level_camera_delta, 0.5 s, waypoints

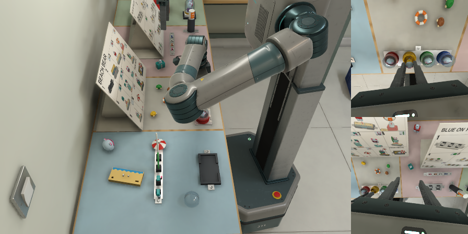R -42 803 1366, 0 100 0, 14 0 99, 68. L 120 984 1086, 14 99 2, -16 0 99, 27. Base. Camera 1061, 1 72 69, 100 -1 0

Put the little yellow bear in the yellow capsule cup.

R500500500500500500500 L500530500500500500494 B500500500
